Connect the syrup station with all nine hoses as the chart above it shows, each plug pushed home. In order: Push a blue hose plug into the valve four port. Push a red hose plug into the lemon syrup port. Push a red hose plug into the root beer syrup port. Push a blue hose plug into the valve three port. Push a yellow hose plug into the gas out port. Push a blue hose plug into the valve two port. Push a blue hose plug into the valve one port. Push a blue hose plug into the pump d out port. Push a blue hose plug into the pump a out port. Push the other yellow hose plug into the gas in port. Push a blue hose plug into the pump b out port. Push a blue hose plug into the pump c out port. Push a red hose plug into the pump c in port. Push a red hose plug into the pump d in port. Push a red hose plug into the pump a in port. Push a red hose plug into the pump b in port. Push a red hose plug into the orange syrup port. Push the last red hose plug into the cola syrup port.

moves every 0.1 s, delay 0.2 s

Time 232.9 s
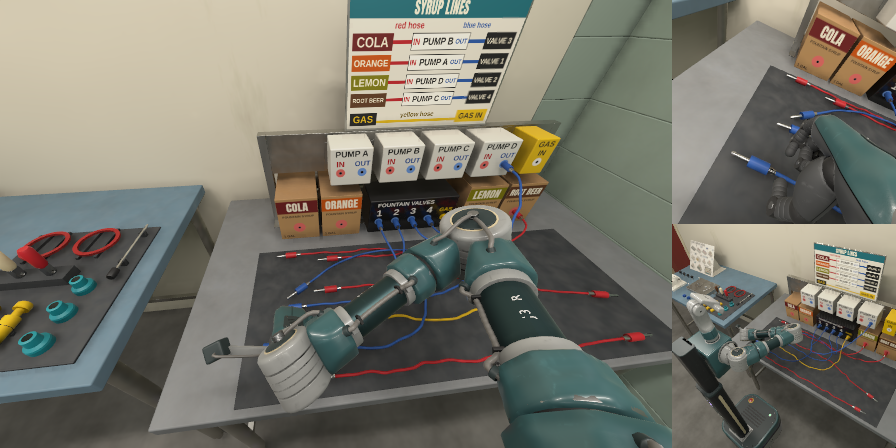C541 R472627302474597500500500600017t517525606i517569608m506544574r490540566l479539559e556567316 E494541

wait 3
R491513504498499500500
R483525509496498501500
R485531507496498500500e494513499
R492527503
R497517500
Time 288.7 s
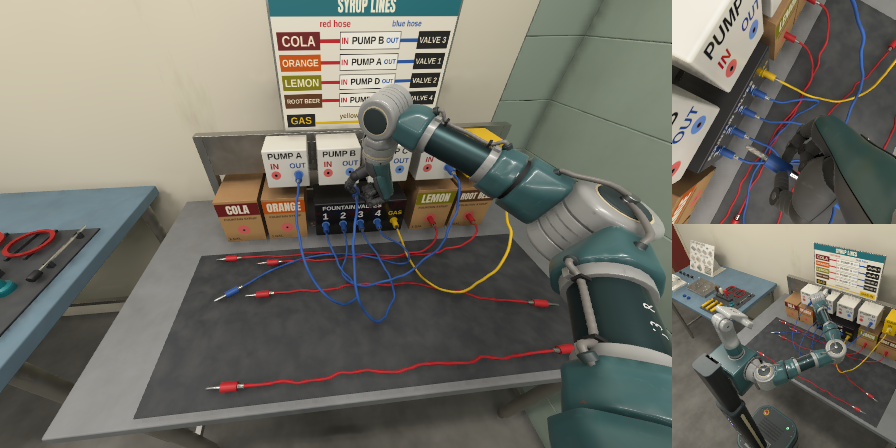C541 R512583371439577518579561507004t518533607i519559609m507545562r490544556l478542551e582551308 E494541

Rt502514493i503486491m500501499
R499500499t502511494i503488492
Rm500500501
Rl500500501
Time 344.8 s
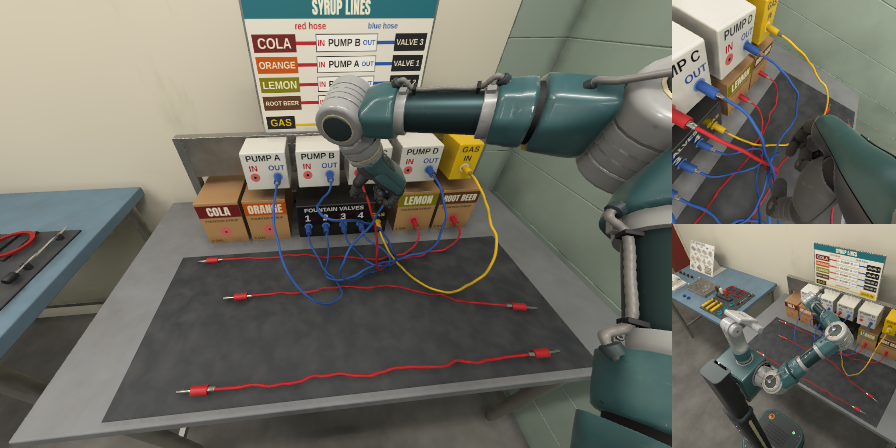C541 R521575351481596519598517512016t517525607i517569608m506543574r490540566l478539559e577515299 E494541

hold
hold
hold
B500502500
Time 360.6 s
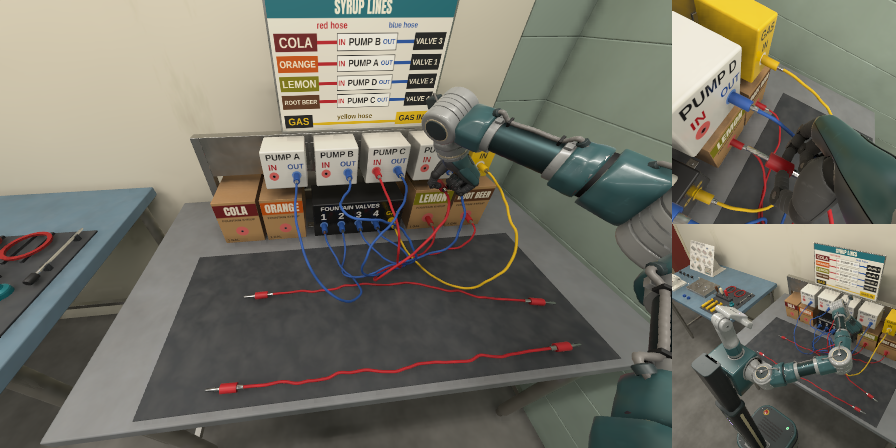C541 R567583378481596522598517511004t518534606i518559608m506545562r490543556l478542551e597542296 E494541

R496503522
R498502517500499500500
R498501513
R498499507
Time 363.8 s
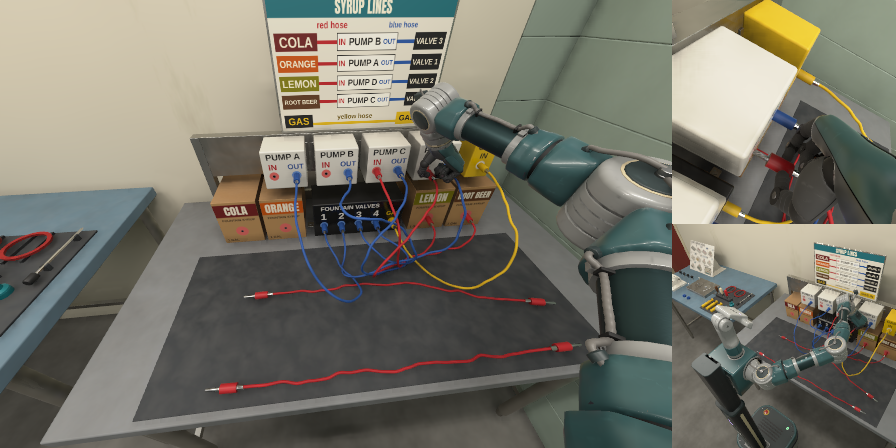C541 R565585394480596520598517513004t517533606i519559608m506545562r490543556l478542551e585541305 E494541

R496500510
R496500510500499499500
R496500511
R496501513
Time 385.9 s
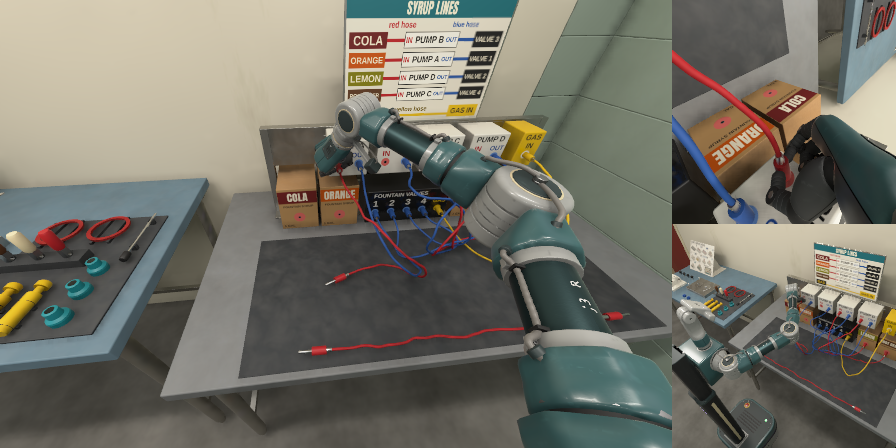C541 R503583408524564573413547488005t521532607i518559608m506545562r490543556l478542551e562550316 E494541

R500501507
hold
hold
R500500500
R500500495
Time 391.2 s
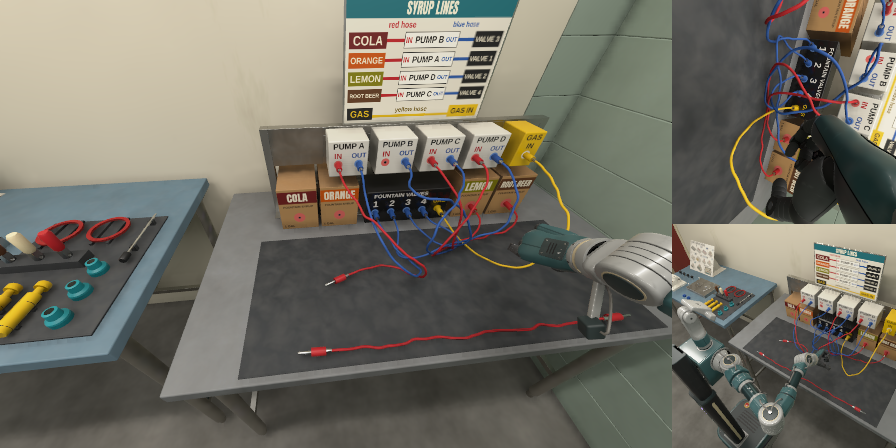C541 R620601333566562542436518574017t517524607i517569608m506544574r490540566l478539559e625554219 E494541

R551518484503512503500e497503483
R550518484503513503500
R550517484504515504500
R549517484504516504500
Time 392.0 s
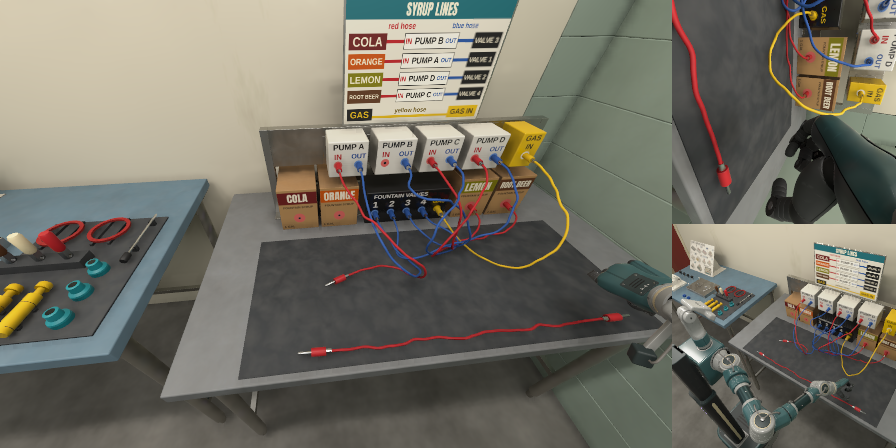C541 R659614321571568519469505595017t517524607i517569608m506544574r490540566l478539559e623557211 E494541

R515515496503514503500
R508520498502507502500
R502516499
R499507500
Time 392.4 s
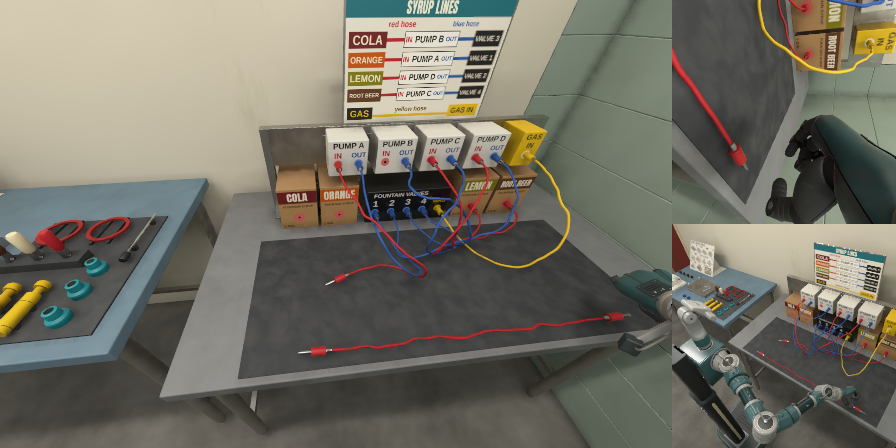C541 R667620319570571508489500599017t517524607i517569608m506544574r490540566l478539559e623561213 E494541

hold
hold
R503518506502501500500
R506535512503501500500
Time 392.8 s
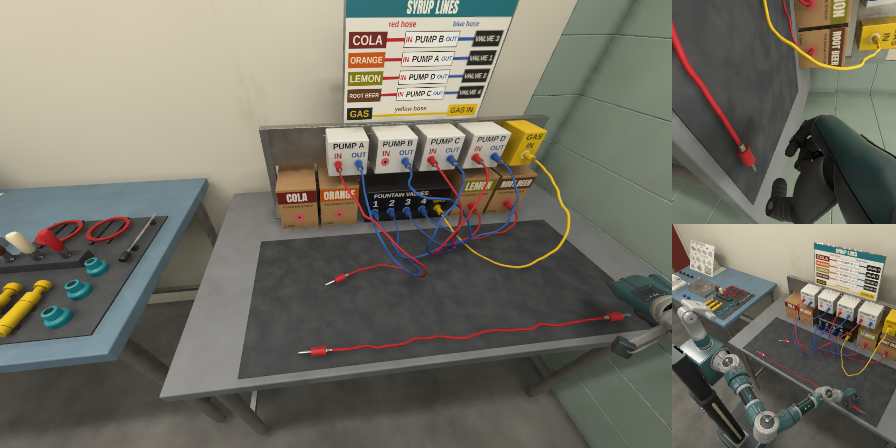C541 R667622319570571508489499599017t517524607i517569608m506544574r490540566l478539559e624562214 E494541

R506540511503500500500e502516519
R502534506
R499520501
R499507500
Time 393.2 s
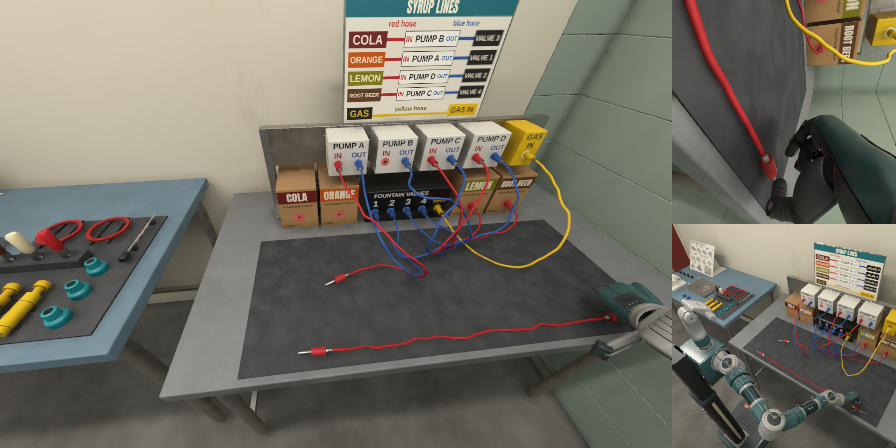C541 R669636323570571510490496599017t517524607i517569608m506544574r490540566l478539559e624567221 E494541

R499501499
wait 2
R499502500
R499503500
hold
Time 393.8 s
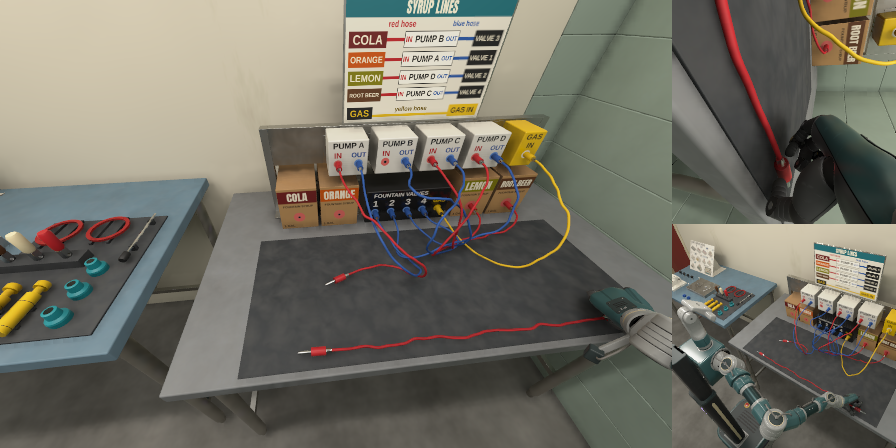C541 R669638323570571510490496599017t517524607i517569608m506544574r490540566l478539559e624568221 E494541

hold
hold
Rt500505500i501494500
hold
hold
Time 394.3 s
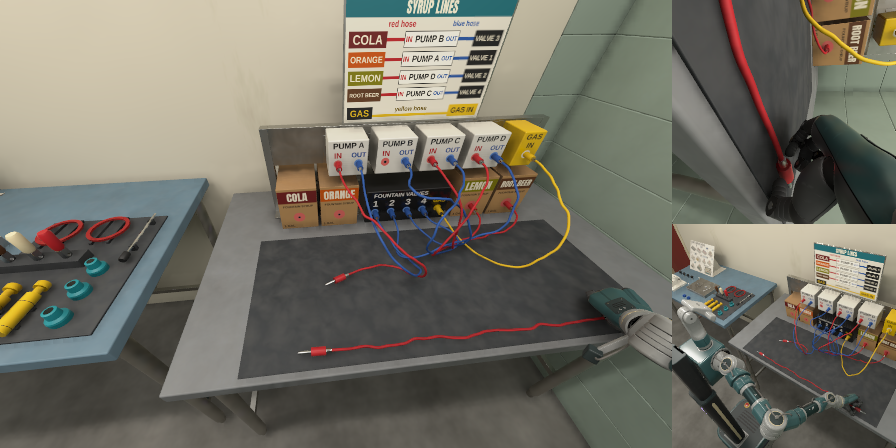C541 R669639323570571510490496599016t517525607i517568608m506544574r490540566l478539559e624568222 E494541

Rt500502500i500494500
Ri500494500
Rt500502500
Rt500501499i500499499
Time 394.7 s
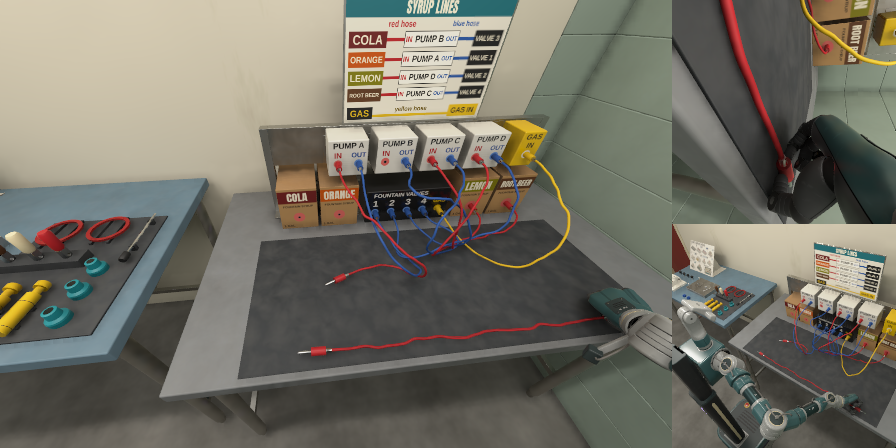C541 R669639323570571510490496599007t517529607i518560609m506544574r490540566l478539559e624568222 E494541

Rt501508496i502491495m500500499r500500499l501500499
Rt502517491i504483489m500500497r500500497l501501497
Rt503523487i505478484
R499495499m500500497r500500497
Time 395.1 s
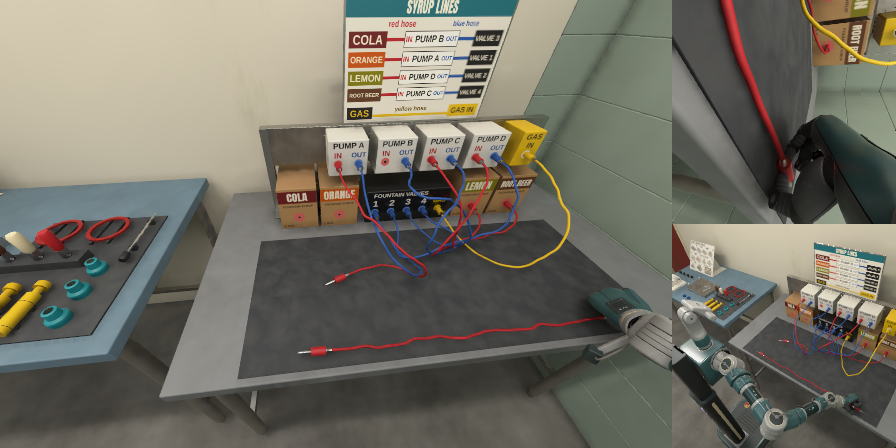C541 R669639323570571510490496599005t518531606i518560608m506544573r490540565l479539558e624568222 E494541

R499486499t503524486i506476483m500500497r500500497l500500498
R499473499m500500497l500500498
R499459500m500500497r500500497l500500498
R496450500500499500500m500500497r500500497l500501498e499485487
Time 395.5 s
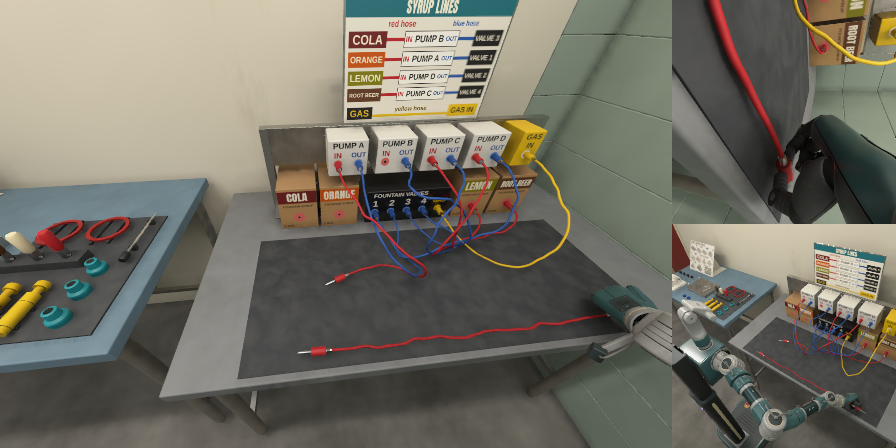C541 R669631323570571510490496599005t519532607i518559609m506544569r490540561l479540555e624565220 E494541

R488447501500496499500e498487485
R477452503500492499500t501524484m500500497r500501498l500501498e498488487
R464461506499487499500e498488488
R455469507498484498500e498491490
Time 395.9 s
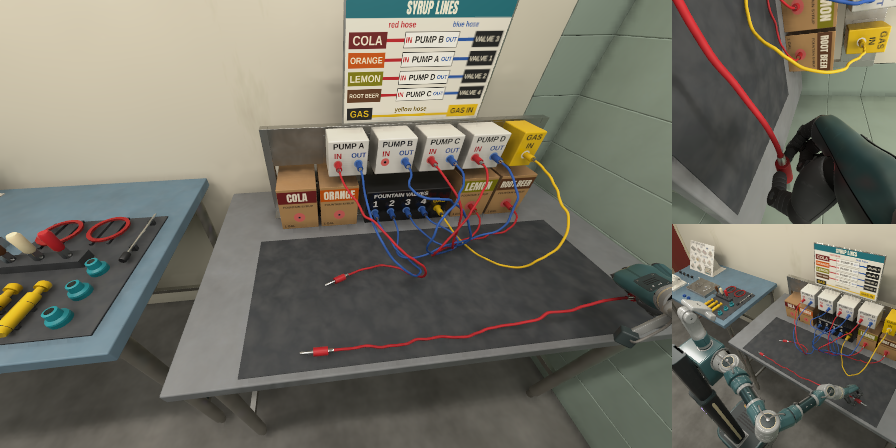C541 R664612324570570515484496599005t520532607i518559609m506544566r491540558l479541553e624560214 E494541

R450475508498482498500m500501498r499501499l500501499
R448479508498482498500
R448480508499481498500
R448480508499481498500t500523484r500501499l500500499e499494500
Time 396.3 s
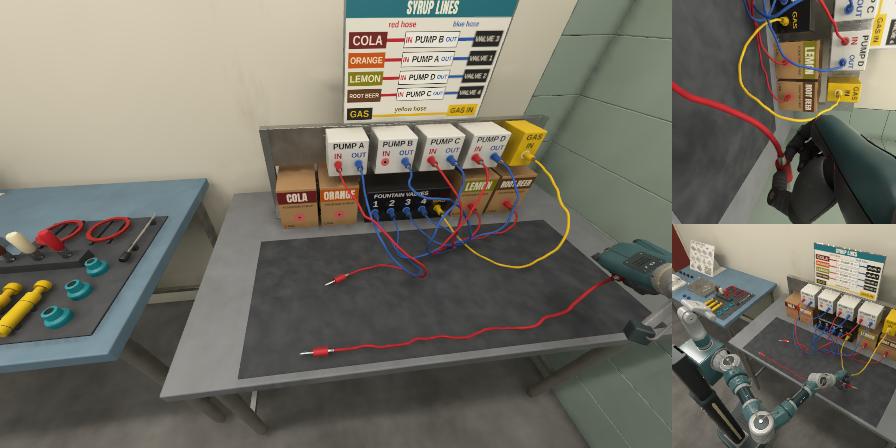C541 R644600327566569530460499591005t520532607i518559609m506544563r490542557l478542552e623556210 E494541

R448480508498481499500e501497503
R448480509498481499500
R448479509498481498500
R448481509498481498500
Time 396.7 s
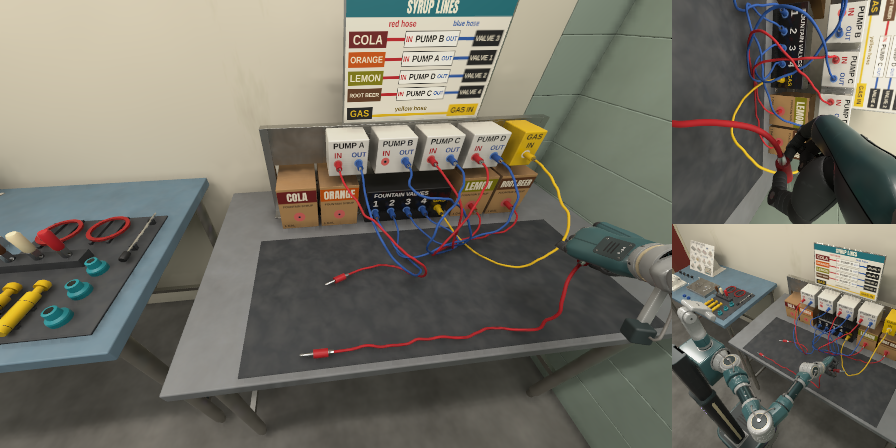C541 R622592332557568546436502577005t520532607i518559609m506545563r490542556l478542551e623554211 E494541

R448479509498481499500
R448480509498481499500e504503523
R448480509498481498500e505506526
R449480511499482498500
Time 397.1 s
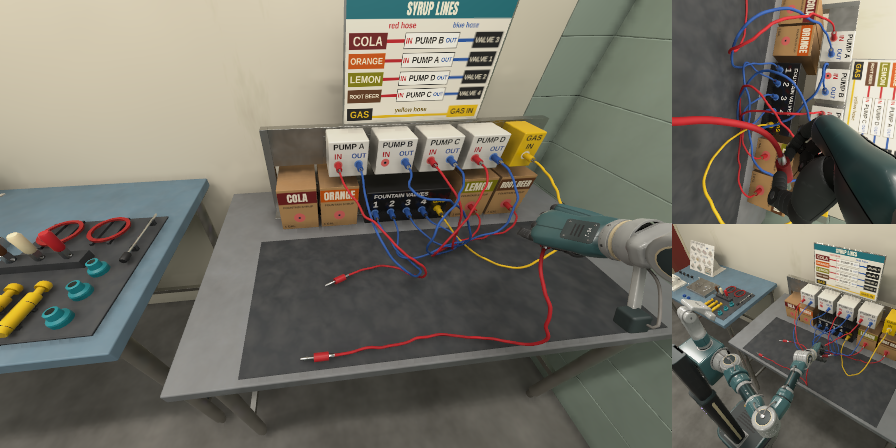C541 R598582336542568559415507553005t520532607i518559609m506545563r490542556l478542551e625552219 E494541

R449480514499482499500
R450482517498482499500
R451484521498483498500
R453486526499484498500
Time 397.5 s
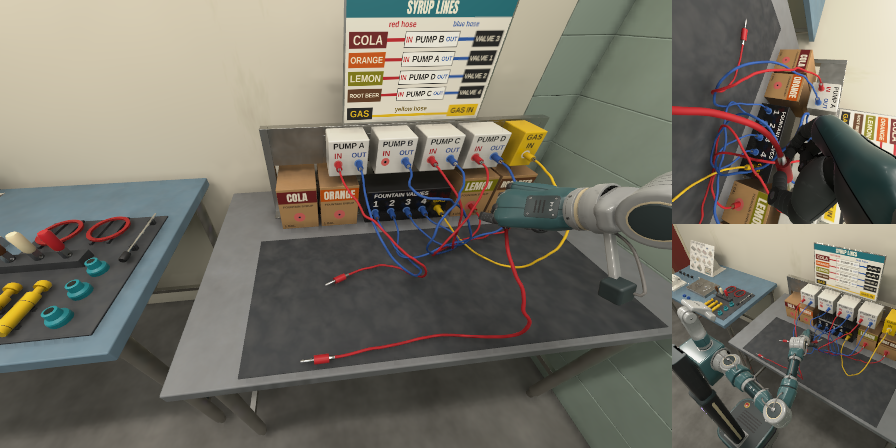C541 R579574342529569566406509532005t520532607i518559609m506545563r490542556l478542551e626554235 E494541

R454488531499485499500
R457489535499487499500
R459492538499488499500
R461493540499489499500e477496554
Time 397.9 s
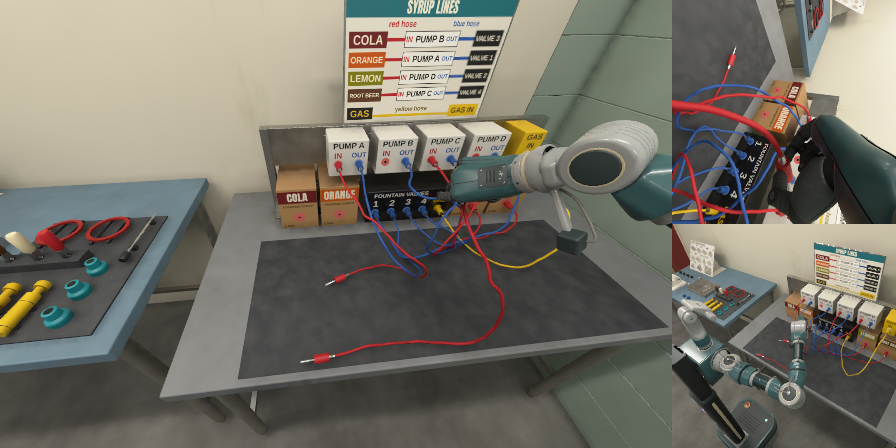C541 R559569355516570570401512510005t520532607i518559609m506545563r490542556l478542551e622554259 E494541

R463494541499489499500e474493551
R466495542500491499500
R471498544500493499500
R479499543500495500500t499523484i506476481r500501500
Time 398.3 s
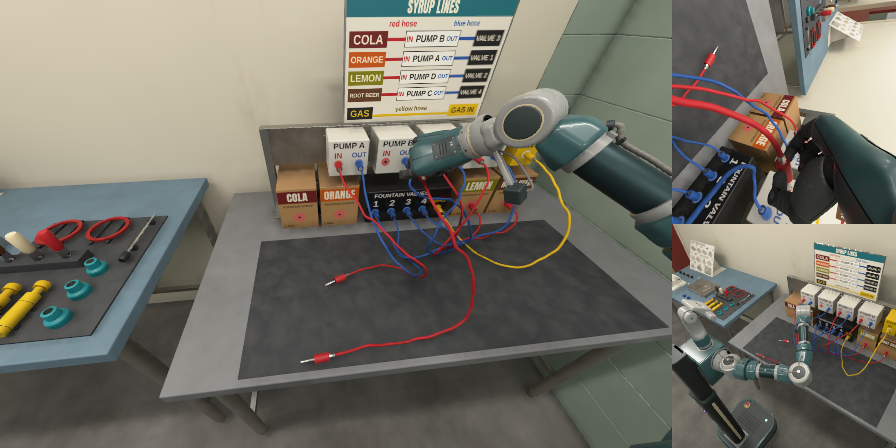C541 R544567372505571570401513494005t520532607i518559609m506545563r490542556l478542551e611552281 E494541

R487500541501497500500
R493502535
R496502527
R498501517
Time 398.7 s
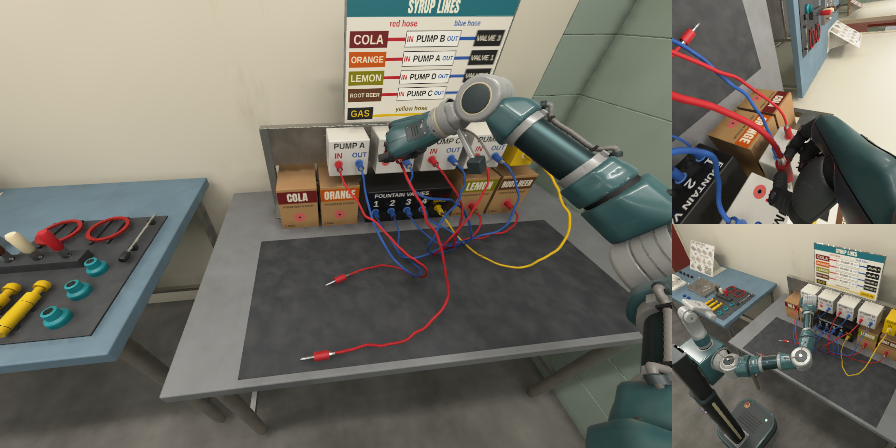C541 R537567391502571570402514489005t518532607i518560609m506545563r490543556l478542551e599552295 E494541

hold
R499500500
hold
hold
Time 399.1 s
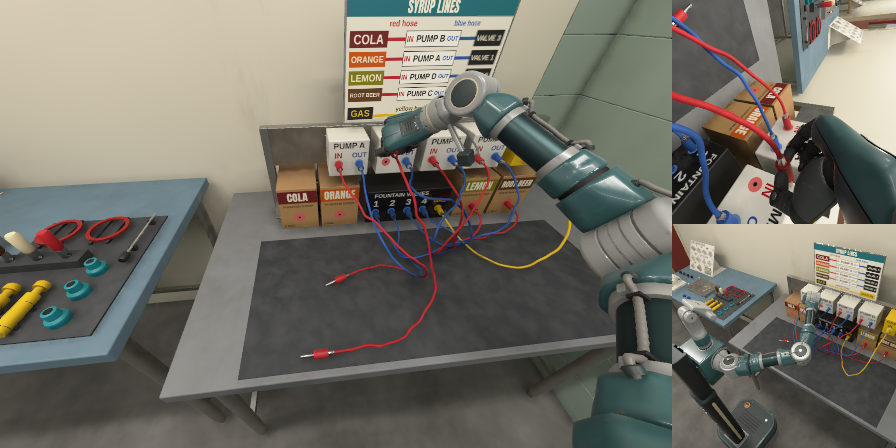C541 R537567395502571571402514489005t517532607i518560609m506545563r490543556l478542551e596552298 E494541

hold
hold
hold
R502513502498499499500
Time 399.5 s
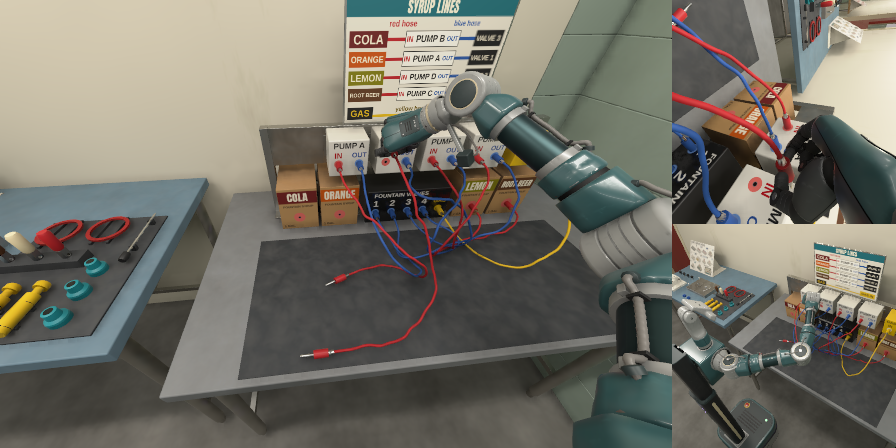C541 R537567395502571571402514489005t517532607i518560609m506545563r490543556l478542551e596552298 E494541

R504527504497499499500e498508502
R505534506497499500500e499510503
R504532506498499500500e498509502
R502524510498499499500e492509505
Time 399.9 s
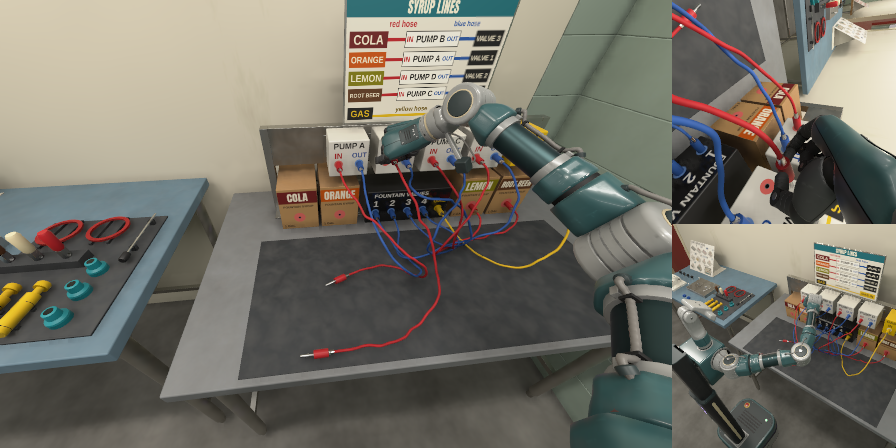C541 R538576396502573568402514488005t517532607i518560609m506545563r490543556l478542551e596555299 E494541

R500515512e488505510
R499507509
R499502502500500500500
hold
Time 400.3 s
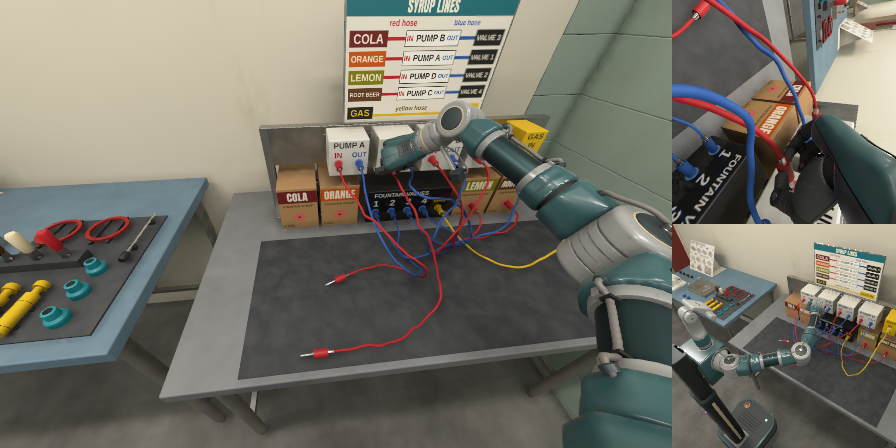C541 R539583401501574567402514486005t517532607i518560609m506545563r490543556l478542551e592557301 E494541

hold
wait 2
R499500500
R498499501
R498499501
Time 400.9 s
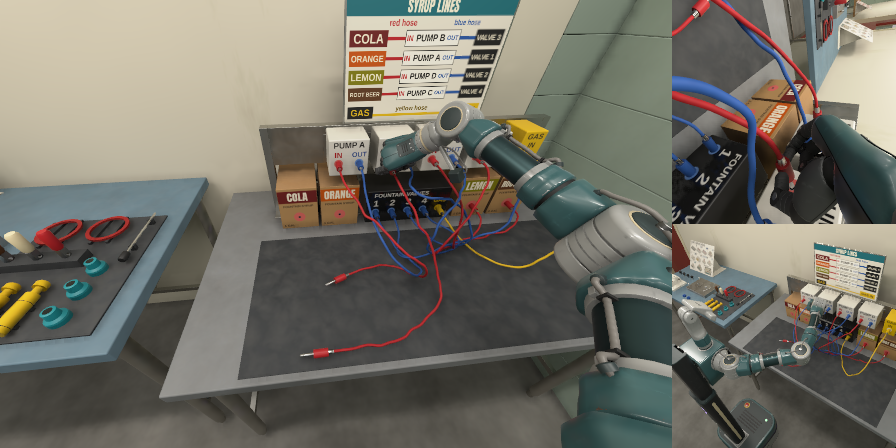C541 R539583401501574567402514486005t517532607i518560609m506545563r490543556l478542551e592557301 E494541

R498499501
R497500502
R497501503
R497501503
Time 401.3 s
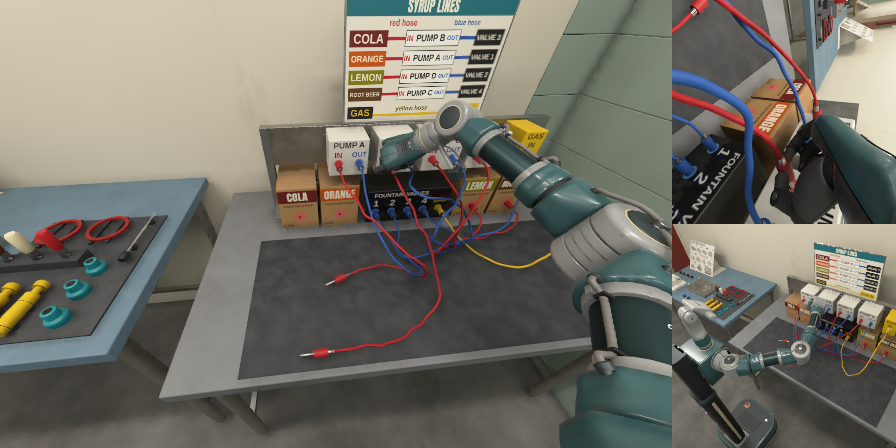C541 R538583402501574567402514486005t517532607i518560609m506545563r490543556l478542551e591557302 E494541

R498500503
R499499503
R498499503
R498499504
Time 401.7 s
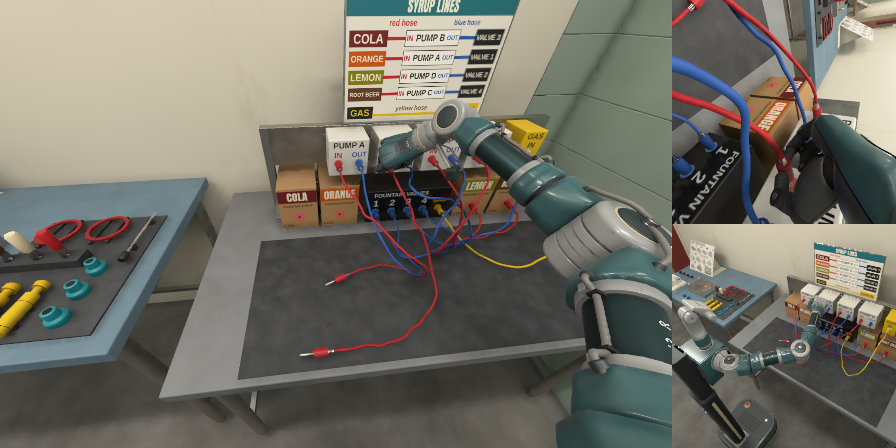C541 R538583404501574567402514486005t517532607i518560610m506545563r490543556l478542551e589557304 E494541

R498500504
R499500504
R500500498
Rt501522485i506475480
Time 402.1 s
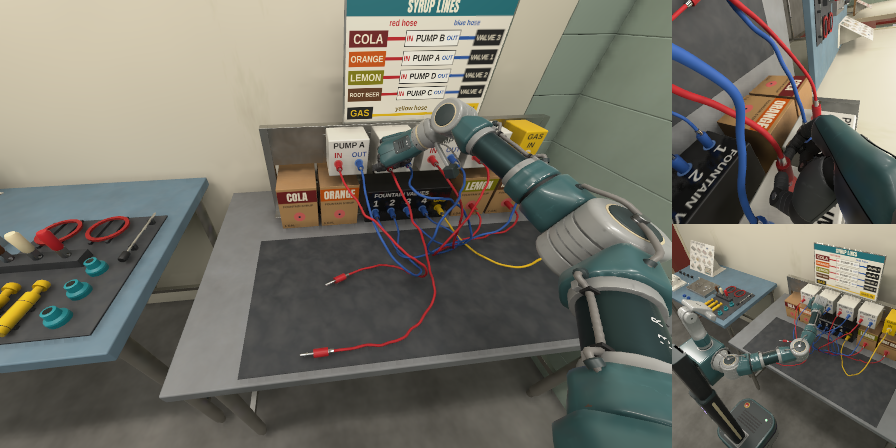C541 R538583406501575567402514486005t518532607i518560609m506545563r490543556l478542551e587557305 E494541

hold
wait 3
R499500499
R498501500
R497501503
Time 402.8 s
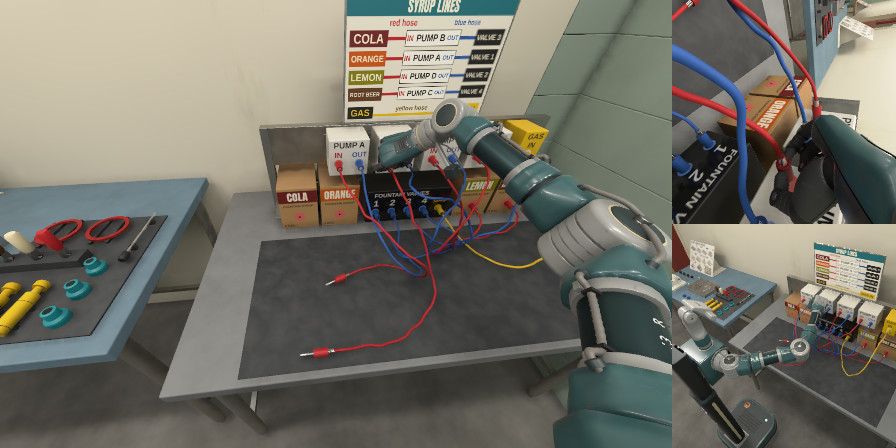C541 R538583405501574567402514486005t517532607i518560609m506545563r490543556l478542551e588557304 E494541

R497502506
R497501509502500500500
R497502510504499500500
R498501510505499501500
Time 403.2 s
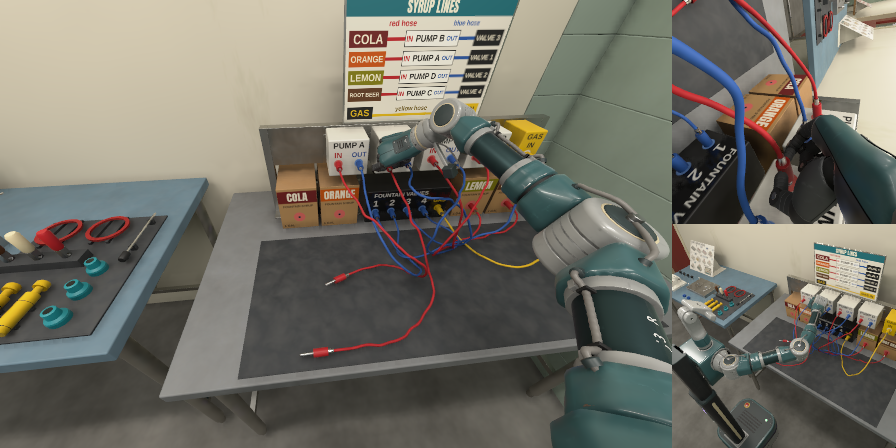C541 R537583408501574568402514486005t519532607i518560609m506545563r490543556l478542551e586557306 E494541

R498501513506500501500
R498501515505500501500t501523485i505476483
R498502514
R498501509
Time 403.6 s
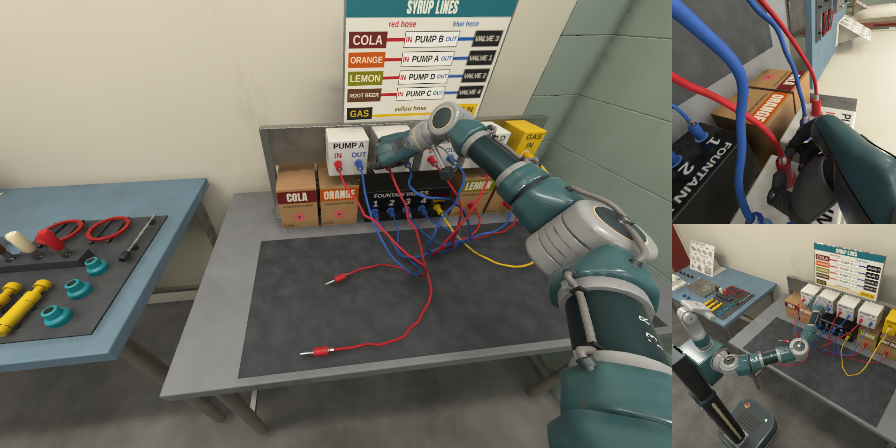C541 R537583412499569572402513486005t521532607i519559608m506545563r490543556l478542551e585559307 E494541

hold
R498502507
hold
hold
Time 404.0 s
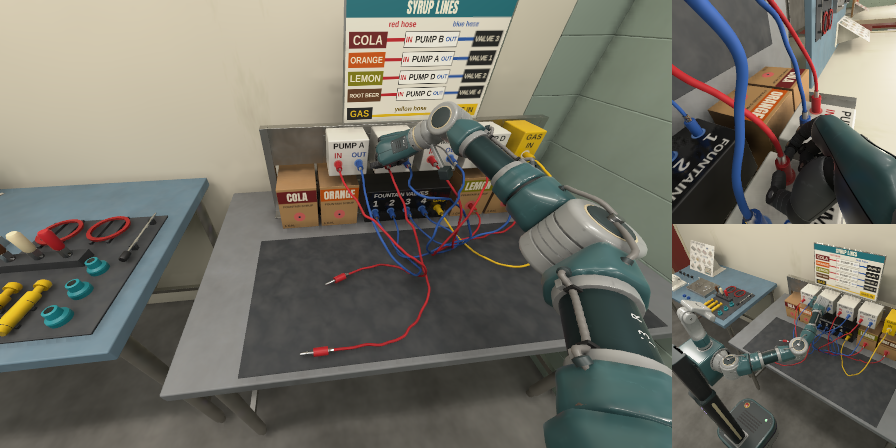C541 R537583412499569572402514485005t521532607i519559608m506545563r490543556l478542551e583559308 E494541

R499501504501501500500
R499501500
R500500497
R500500495
R499500495
R499500495
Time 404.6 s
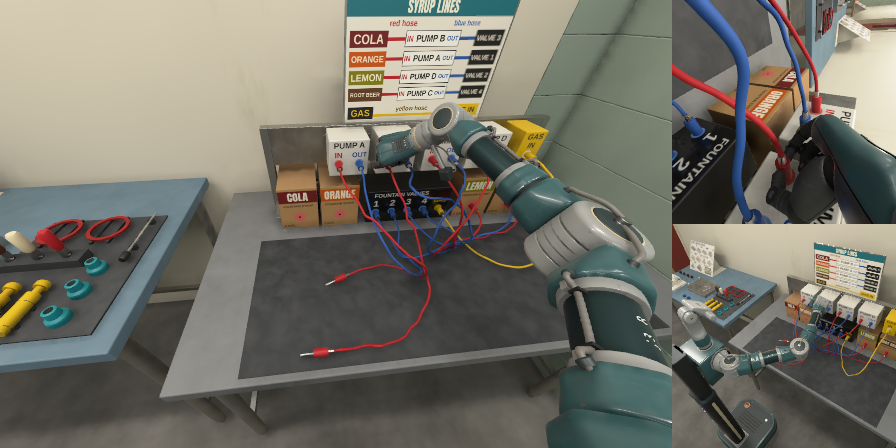C541 R537583410499568573402514486005t521532607i518559609m506545563r490543556l478542551e586559306 E494541

hold
hold
R499499498 B500500500
hold
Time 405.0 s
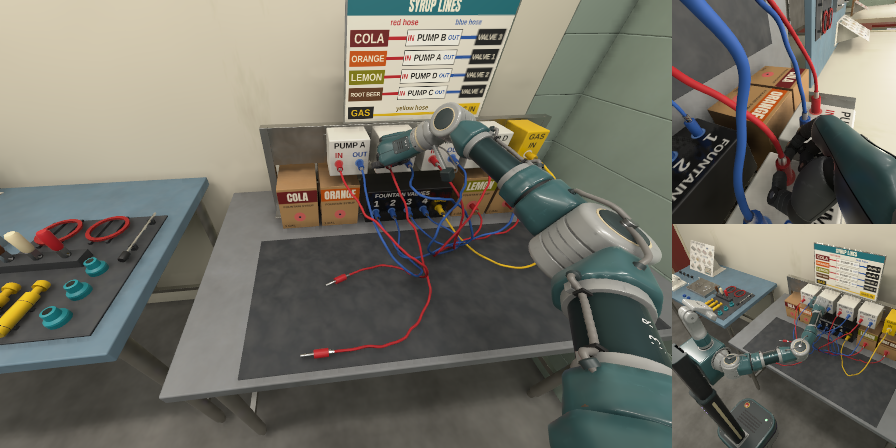C541 R537583410499568573402513486005t520532607i518559610m506545563r490543556l478542551e587559305 E494541

hold
hold
R499500498
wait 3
Rt501523486i505477483
Rt500512494i502488493
Rt500499500i500499500
Ri500501500
R499500499t500498500i500502500
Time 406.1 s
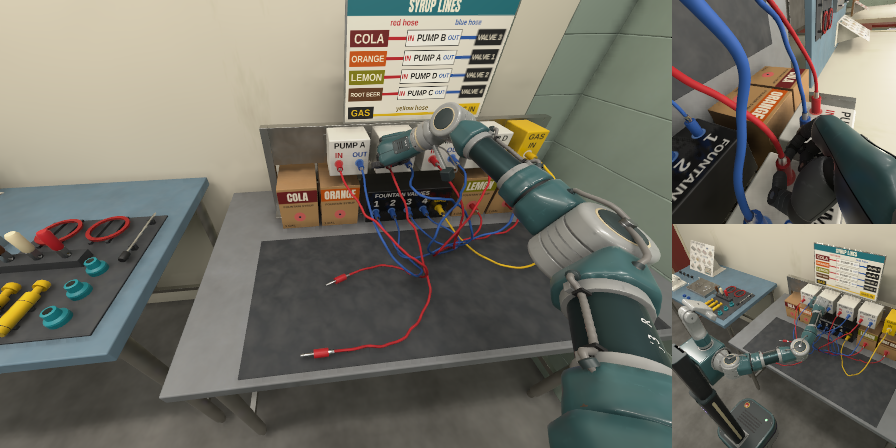C541 R537583410499569573402514486005t520532607i518559610m506545563r490543556l478542551e586559305 E494541

Rt500498500i500502500
Rt500497499i500503499
Rt498491499i499509498m500499505r500500503l500499501
Rt498493499i499508498m500499506r500498506l501498505
Rt498497500i499505499m500500507r500499504l501498504
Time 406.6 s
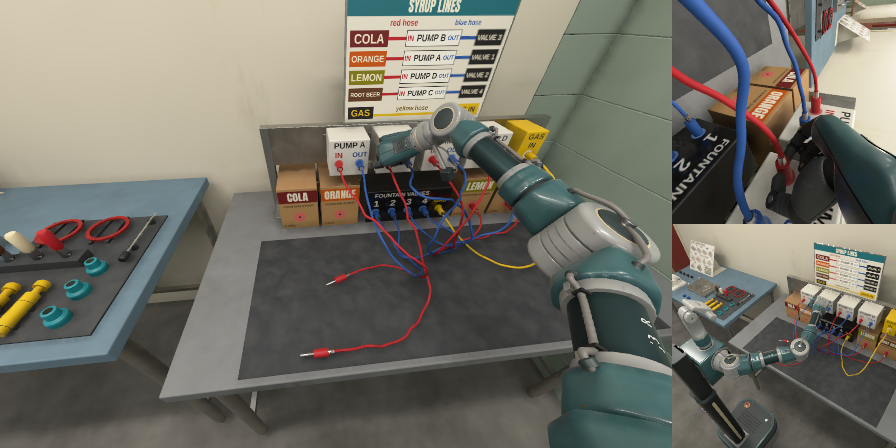C541 R537583410499569573402514486016t519525607i517567608m506544565r490543558l478541551e586559305 E494541

Rt499502500m500500506r500498505l501498504
R499496494m500500505r500498503l500499505
R499489486r500498503l500500504
R501484476m500500502r500500502
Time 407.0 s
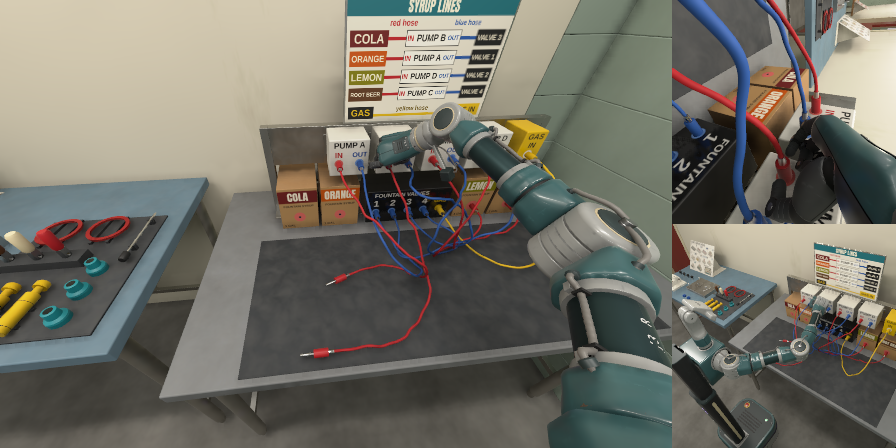C541 R537582409499569573402514486017t517524607i517570608m506544572r490541563l479539556e587559305 E494541

R501483467r500500502
R503487459
R504492453e533496471
R505497450
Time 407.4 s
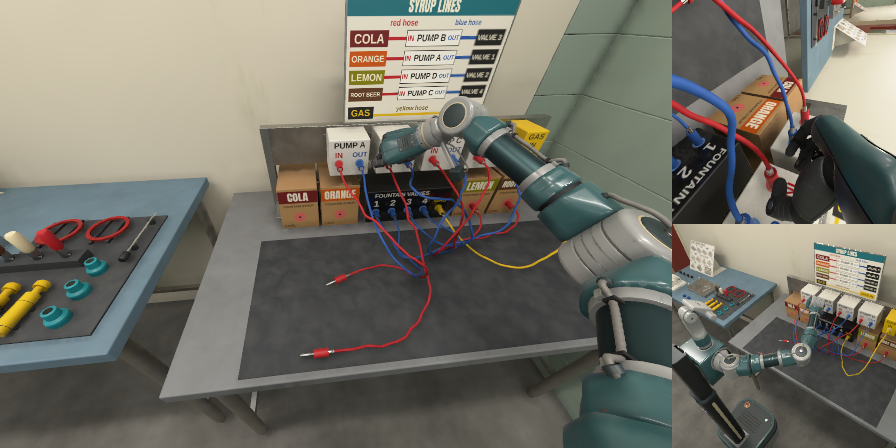C541 R539576395500568573402514487016t517525607i517570608m506544574r490540566l478539559e597557297 E494541

R505498448
R505499448
R506498449
R505498454
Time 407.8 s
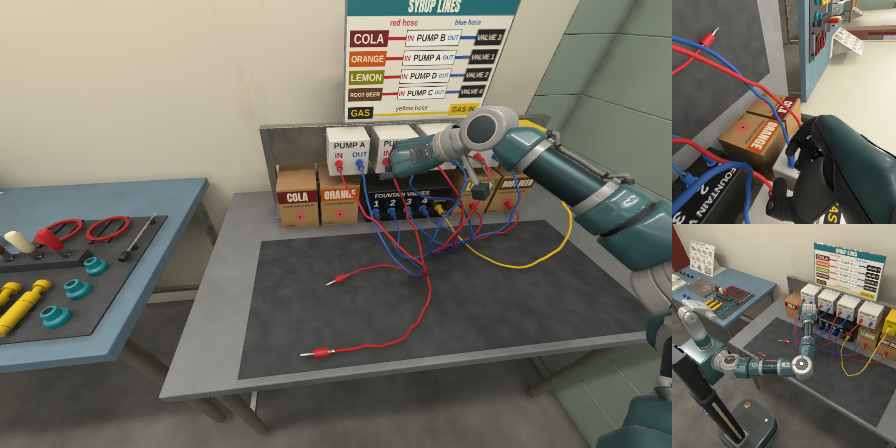C541 R541574373500568573402514487016t517525607i517570608m506544574r490540566l478539559e610557283 E494541

R503499463
R501501477
R500501490
hold
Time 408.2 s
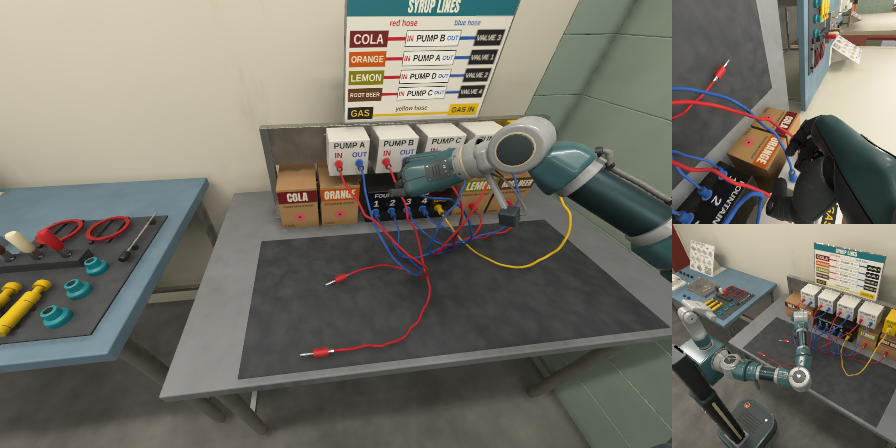C541 R543574361500568573402514487016t517525607i517570608m506544574r490540566l478539559e617556272 E494541

hold
B500501500
B502508500
B504520500
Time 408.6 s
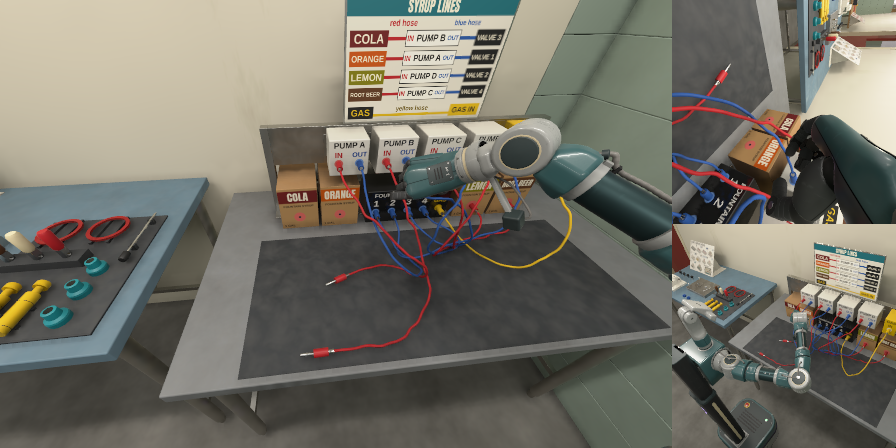C541 R543574360500569573402514486016t517525607i517570608m506544574r490540566l478539559e617556272 E494541

B507534500
B509545501
B511554501
B512561501
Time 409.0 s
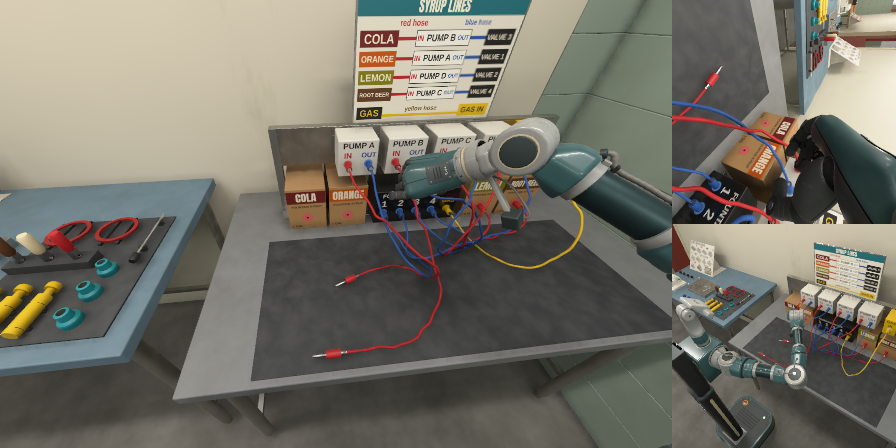C541 R542574360499569573402514486016t517525607i517570608m506544574r490540566l478539559e620556272 E494541

B512564500
B512563500
B512560500
B511554500
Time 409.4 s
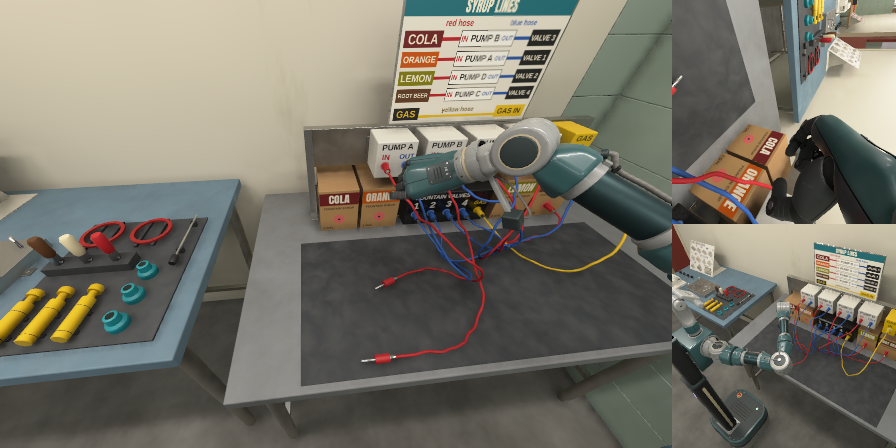C541 R543574360500569573402514486016t517525607i517570608m506544574r490540566l478539559e618556272 E494541

B509545501
B506533501
B504520500
hold
